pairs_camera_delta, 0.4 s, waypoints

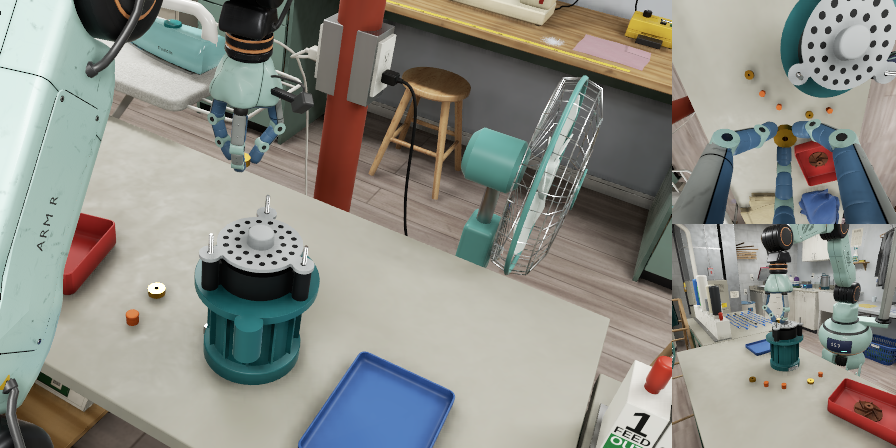R -130 -95 934, -13 80 59, -89 17 -43, 21, tips 0 -17 146, 16 10 146, -17 10 146. Base. Camera 733, 13 -81 -58

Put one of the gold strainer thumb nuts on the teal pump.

position x=+39 y=+35 z=-35 rotation rx=+3.0 ry=-19.4 rz=-14.4 grip=-15 thumb thumb_x=+0 thumb_y=+8 thumb_z=-4 index index_x=-10 index_y=-4 index_z=-5 middle middle_x=+10 middle_y=-6 middle_z=-5 | base forward=+0 left=+0 turn_left=+0.0
